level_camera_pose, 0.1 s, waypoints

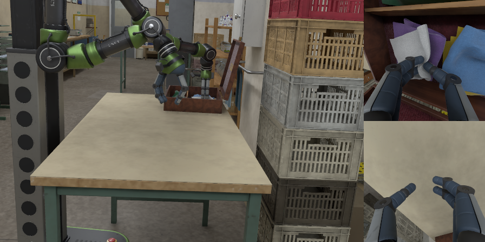R -27 254 1294, 0 100 0, -91 0 43, 34, tips 0 -26 145, 12 25 147, -12 25 146. L 140 382 2057, -2 94 -34, 7 34 94, 0, tips 0 5 145, 12 -9 147, -12 -10 147. Base. Camera 1286, 1 25 97, 100 -5 0
R493564574500600500409500543034t500500500i500500500m500500500 L535595764498594466507534594000t500500500i500500500m500500500 B500500500

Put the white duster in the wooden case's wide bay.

R493564573499600500409500542034m500499500 L535596765498594466508534594000t500487494i500510496m500510496
